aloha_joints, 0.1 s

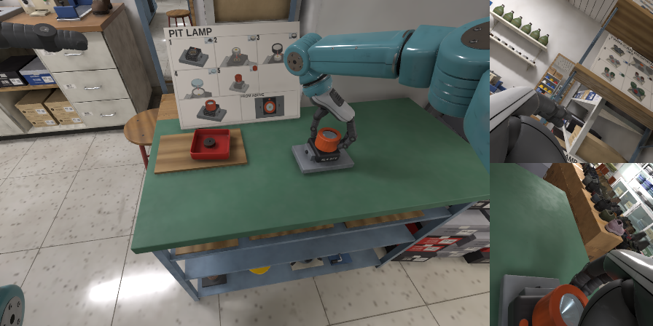R joints 116 31 -118 64 100 -111 165, 563 -353 82, 0 0 -100, -74 -67 0, 59, tips 15 9 124, 21 84 125, 4 83 125. L joints 56 17 -8 142 30 -76 90, 513 103 402, 44 -90 -7, -86 -40 -31, 96, tips 15 12 123, 21 -106 124, 4 -106 125. Torso joints 182. Base. Camera 201 -21 454, 65 -18 -73, -27 -96 0
[0.978, 0.291, -0.141, 2.478, 0.526, -1.318, 1.575, 1.00, 0.015, 0.012, 0.123, 0.021, -0.106, 0.124, 0.004, -0.106, 0.125, 2.022, 0.540, -2.066, 1.111, 1.748, -1.933, 2.878, 0.62, 0.015, 0.009, 0.124, 0.021, 0.084, 0.125, 0.004, 0.083, 0.125, 0.182, 0.000, 0.000, 0.000]

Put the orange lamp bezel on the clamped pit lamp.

[0.978, 0.291, -0.141, 2.478, 0.525, -1.318, 1.575, 1.00, 0.015, 0.012, 0.123, 0.021, -0.106, 0.124, 0.004, -0.106, 0.125, 2.022, 0.540, -2.066, 1.112, 1.748, -1.932, 2.878, 0.74, 0.015, 0.004, 0.124, 0.021, 0.090, 0.125, 0.004, 0.089, 0.125, 0.182, 0.000, 0.000, 0.000]
